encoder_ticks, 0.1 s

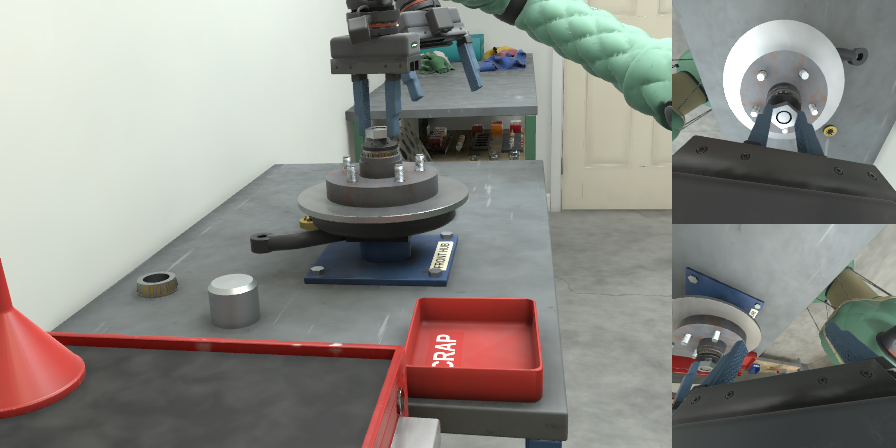R joints 142 65 -118 123 -39 84 -62, 523 -259 218, -19 39 -90, -90 -44 0, 110. L joints 155 0 -141 101 -19 60 101, 658 -100 193, 0 0 -100, 82 -57 0, 31. Torso joints 447. Camera 827 935 373, -9 -95 -29, -99 12 -7
3669,2789,705,3452,1599,3001,1347,110,3808,2050,449,3198,1837,2728,3199,31,447

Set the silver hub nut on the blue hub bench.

3670,2790,705,3452,1600,3002,1347,110,3805,2064,465,3193,1820,2746,3211,0,446
